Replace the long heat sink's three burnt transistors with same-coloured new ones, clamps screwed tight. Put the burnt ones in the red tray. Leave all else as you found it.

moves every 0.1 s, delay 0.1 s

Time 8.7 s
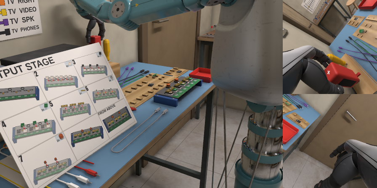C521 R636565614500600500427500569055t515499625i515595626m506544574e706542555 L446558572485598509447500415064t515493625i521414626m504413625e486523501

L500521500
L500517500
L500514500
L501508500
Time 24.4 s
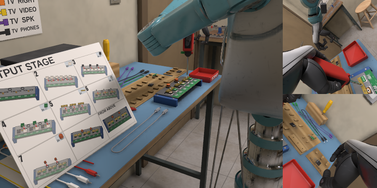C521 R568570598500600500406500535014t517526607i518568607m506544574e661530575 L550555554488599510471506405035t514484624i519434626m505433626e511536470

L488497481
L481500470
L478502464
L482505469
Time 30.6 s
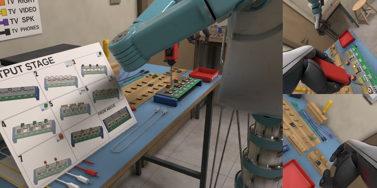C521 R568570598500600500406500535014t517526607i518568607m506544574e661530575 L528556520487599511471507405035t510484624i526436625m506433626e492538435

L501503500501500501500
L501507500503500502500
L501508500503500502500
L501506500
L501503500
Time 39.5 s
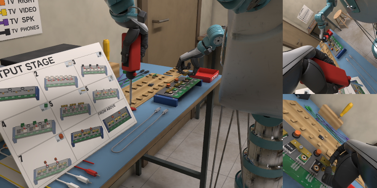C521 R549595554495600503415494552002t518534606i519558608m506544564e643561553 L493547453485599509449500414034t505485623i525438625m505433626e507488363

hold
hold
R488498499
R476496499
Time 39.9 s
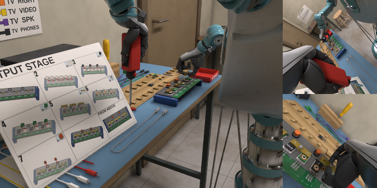C521 R549595554495600503415494553002t518534606i519558608m506545563e643561553 L493547453485598509449500414034t505485623i525438625m505433626e507488363

R463497499500501500500
R454499499e454502496
R449499499
R449499499500501501500
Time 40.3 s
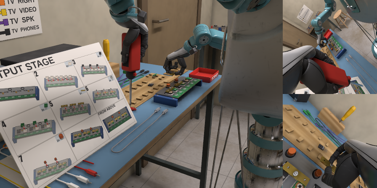C521 R532594553496600503416495553002t518534606i519558608m506545563e628563552 L493547453485599509449500414034t505485623i525438625m505433626e507488363

R449500499
R449500498501501501500
R449500498
R450501498
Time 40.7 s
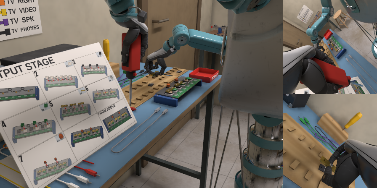C521 R510595553495600503416494555002t518534606i519558608m506545563e607560548 L493547453485598509449500414034t505485623i525439625m505433626e507488363

R457510499500501502500
R467520500
R482527500
R493527500
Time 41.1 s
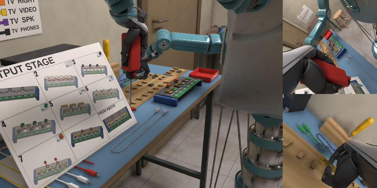C521 R494600553495600503417494555002t518534606i519558608m506545563e591554542 L493547453485598509449500414034t505485623i525439625m505433626e507488363

R500522500e499500499
R501514500t501503499i501495498e500498503
R501507501t500501499i500498499
Rt500499500i500501500
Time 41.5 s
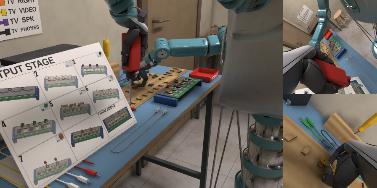C521 R493608553494600503417493555003t518534606i519558608m506545563e589553540 L493547453485598509449500414034t505485623i525439625m505433626e507488363

Ri500501500
Rt500498500i500502499
Rt500497500
Rt499494500i499506500m500500502
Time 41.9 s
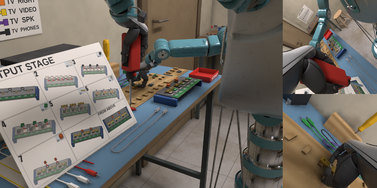C521 R493608553494600503417493555005t518532606i519560608m506545563e589553540 L493547453485599509449500414034t505485623i525439625m505433626e507488363

R500500500t500496500i499505500m500499506
Rt500499500m500498507
Rm500499507
Rm500500505
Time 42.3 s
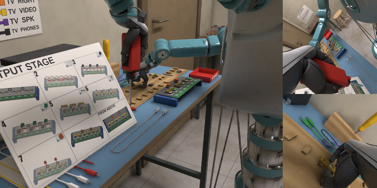C521 R493608553494600503417493555011t517528606i518565608m506543570e589553540 L493547453485599509449500414034t505485623i525439625m505433626e507488363

hold
Rm500501502
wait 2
R500486500
R502472499t500499500
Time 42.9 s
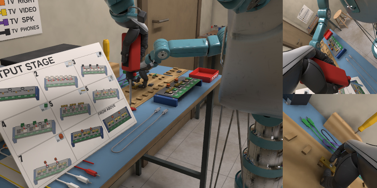C521 R493608553494600503417493555011t518529606i518566608m506544574e589553540 L493547453485599509449500414034t505485623i525439625m505433626e507488363

R513466496
R527469491500499499500
R541481487
R550493483500499499500
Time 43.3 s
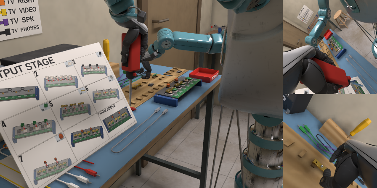C521 R498596551494600503417493555012t518528606i518566608m506544574e595555544 L493547453485599509449500414034t505485623i525439625m505433626e507488363

R554500481e544518508
R555501481500499499500
R554502481499499498500
R552503482499499498500
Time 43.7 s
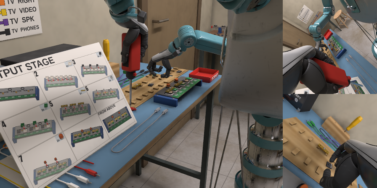C521 R520594543494600504416493554012t518528606i518566608m506544574e613563547 L493547453485599509449500414034t505485623i525439625m505433626e507488363

R541507485
R528511490
R514509495
hold
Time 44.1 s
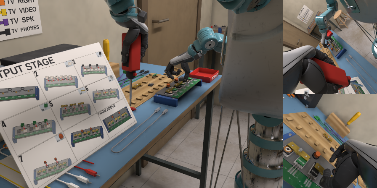C521 R537596537495600503415494553012t518528606i518566608m506544574e628566546 L493547453485598509449500414034t505485623i525439625m505433626e507488363

hold
hold
R500505500
R500510500500499500500
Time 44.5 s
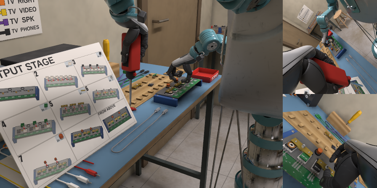C521 R538597537495600503415495553012t518528606i518566608m506544574e629566546 L493547453485598509449500414034t505485623i525439625m505433626e507488363

R500511500
R500508501
R500505500
hold
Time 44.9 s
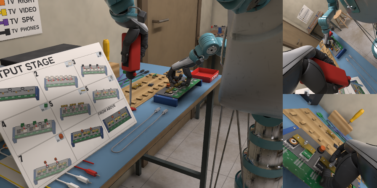C521 R538601537495600503415495552012t518528606i518566608m506544574e630567546 L493547453485599509449500414034t505485623i525439625m505433626e507488363

hold
Rt500503500i500497500
Rt500505500i500495500
Ri500495500
Rt500503500i501495500
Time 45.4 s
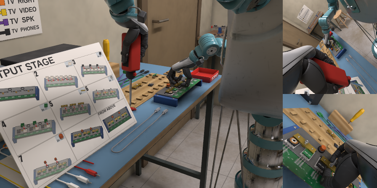C521 R538601537495600503415495552009t518530606i518563608m506544574e630567545 L493547453485599509449500414034t505485623i525439625m505433626e507488363

Rt500502500i501495500
Rt500502500i501495500
Rt500499499i500499499
Rt500501498i500498497m500500498
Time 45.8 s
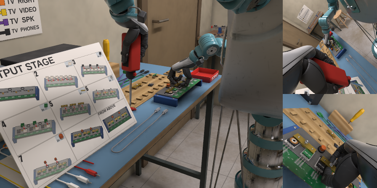C521 R538601537495600503415495552004t518533607i519558609m506544574e630567545 L493547453485599509449500414034t505485623i525439625m505433626e507488363

Rt501504498i501496497m500500497
Rm500500497
R501499500t501505498i501495498m500500497
R501497500t500505498i500494498m500500497
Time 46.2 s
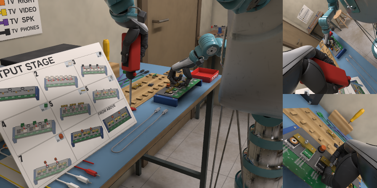C521 R538601537495600503415495552003t518533606i519558607m506544571e630567545 L493547453485599509449500414034t505485623i525439625m505433626e507488363

R500494500m500500497
R500493500m500500497
R500492500i501494497m500500497e497497504
R500489500
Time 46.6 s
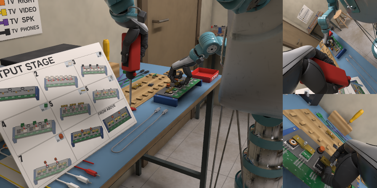C521 R538599537495600503415495552002t518534606i518558608m506544568e630567546 L493547453485599509449500414034t505485623i525439625m505433626e507488363

R500488501m500500497
R500492500
hold
Rm500501498
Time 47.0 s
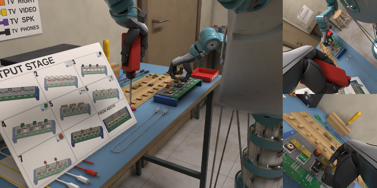C521 R538595537495600503415494552002t518534606i518558608m507544564e629566547 L493547453485599509449500414034t505485623i525439625m505433626e507488363

hold
hold
R488498502
R473496505501500500500
R459497507502500501500
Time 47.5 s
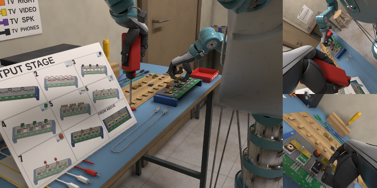C521 R537595537495600503415495552003t518534606i518558608m507545562e627566547 L493547453485598509449500414034t505485623i525439625m505433626e507488363

R451501508
R452508508501500501500
R459516508502500501500
R475525505e483497494
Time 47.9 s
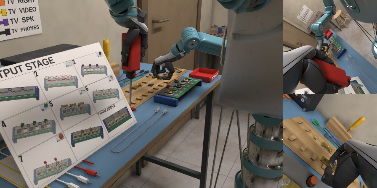C521 R518596540495600505415493552003t518534606i518558608m507545562e611563544 L493547453485598509449500414034t505485623i525439625m505433626e507488363

R490530502e496501495
R498525500e503503496
R500516499t500503499i501495498
R501508500500500501500t500501499i500498499
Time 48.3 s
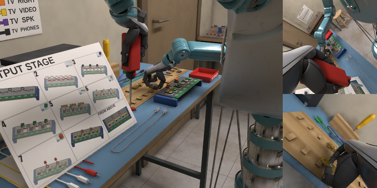C521 R511607542495600506415492552003t518534606i518558608m507545562e606563542 L493547453485599509449500414034t505485623i525439625m505433626e507488363

R501503500t500499500i500501500
Ri500501500 L500499500
Rt500497500i500502499 Li494525488m500517493
Rt500497501
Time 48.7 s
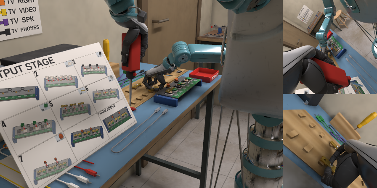C521 R511609542494600506415492552004t518533606i518559609m507545562e607563541 L493547453485598509449500414034t505485623i525439625m505433626e507488363

Rt500494500i499506499m500499502
Rt499497500m500499506
hold
Rt500501500m500500506
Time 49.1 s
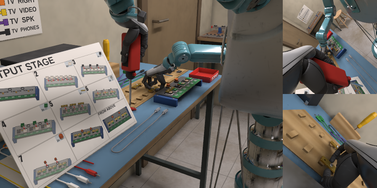C521 R511609542494600506415492552012t518528606i518564607m507544565e607563541 L493547453485599509449500414034t504485623i525439625m507433626e507488363

Rm500500506
Rm500500505
hold
Rm500500502
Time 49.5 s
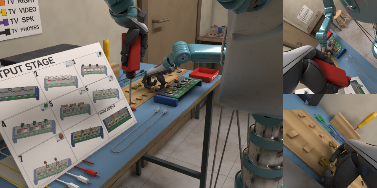C521 R511609542494600506415492552011t518528606i517566607m507544572e607563541 L493547453485599509449500414034t504485623i525439625m507433626e507488363

Lt511459488
hold
R500494500
R500483500
R502472497t500499500
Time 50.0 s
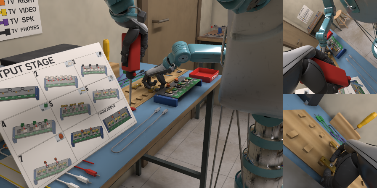C521 R511608542494600506415492552011t518529606i517566607m507544574e607563542 L493547453485599509449500414034t504485623i525439625m507433626e507488363

R506465492
R514470482499500499500
R523484471e509506495
R528496464498500499500e514509490
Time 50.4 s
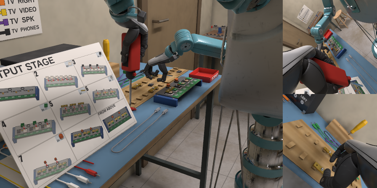C521 R514595538494600505415492552012t518528606i517566607m507544574e607563542 L493547453485599509449500414034t504485623i525439625m507433626e507488363

R529500462e515510487
R525504468499500499500
R517509478
R509509488499500499500 Lt512459487
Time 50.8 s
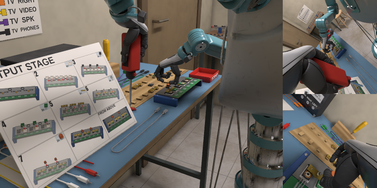C521 R525595523494600504415493552012t518528606i517566607m507544574e614567538 L493547453485599509449500414034t504485623i525439625m507433626e507488363

R504505495
hold
hold
hold
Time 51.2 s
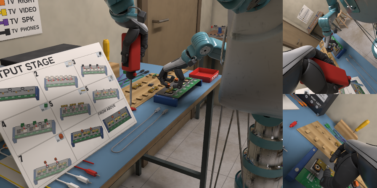C521 R528597520495600503415495552012t518528606i517566607m507544574e615568536 L493547453485599509449500414034t505485623i525439625m507433626e507488363

R500500500
R500503500
R500508500
R501511500
R500509500
R500506500
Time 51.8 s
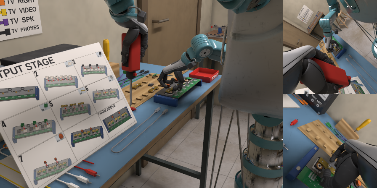C521 R528600520495600503415495552012t518528606i517566607m507544574e616569536 L493547453485599509449500414034t505485623i525439625m507433626e507488363

hold
hold
R500500500t500503500i500498500
Rt500505500i501495500
hold
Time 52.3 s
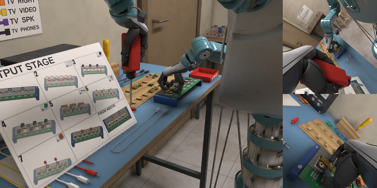C521 R528601520495600503415495552012t518528606i517566607m507544574e617569535 L493547453485598509449500414034t505485623i525439625m507433626e507488363

Ri500495500
Ri500495500
Rt500501500i500495500
Rt500498500i500499500
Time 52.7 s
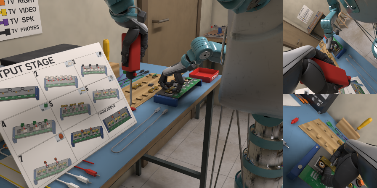C521 R528601520495600503415495552004t518533606i518560608m507544574e617569535 L493547453485599509449500414034t505485623i525439625m507433626e507488363

Rt500501499i500499499m500500499
Rt501504498i501497498m500500497
Rt501505497i501496497
Rm500500497
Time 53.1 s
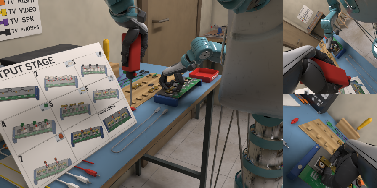C521 R528601520495600503415495552004t518533606i518559608m507544573e617569535 L493547453485599509449500414034t505485623i525439625m507433626e507488363

R500497500t500505498i501494498m500500497
R500494500m500500497
R500492500t500504499m500500497
R500492500m500500497
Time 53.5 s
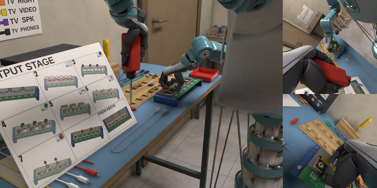C521 R528600520495600503415495552002t518534605i519558608m507544569e616569536 L493547453485599509449500414034t505485623i525439625m507433626e507488363

R500490500
R500488500m500500497
R501492500
hold
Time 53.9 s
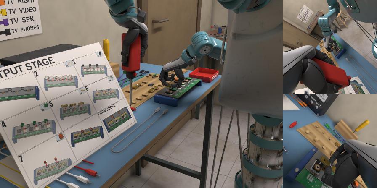C521 R528596520495600503415495552002t518534606i519558608m507544566e615568536 L493547453485599509449500414034t505485623i525439625m507433626e507488363

Rm500501498
R500500500
hold
R493499501
R480497502501501500500
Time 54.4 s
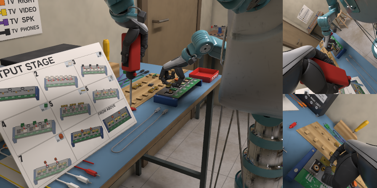C521 R528595520495600503415495552003t518534606i519558608m507545563e615568536 L493547453485598509449500414034t505485623i525439625m507433626e507488363

R465496502
R453498503501500501500e461487494
R449504503501500502500e460483495
R451511503502500502500e461479500
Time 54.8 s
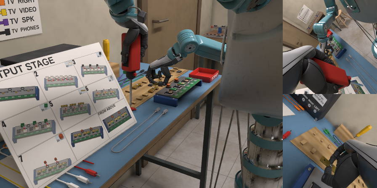C521 R512595521495600504415494553003t518534606i519558608m507545563e604565534 L493547453485599509449500414034t505485623i525439625m507433626e507488363

R464520502e469479506
R481529502e483485509
R495529502e493492508
R500522502e498497506
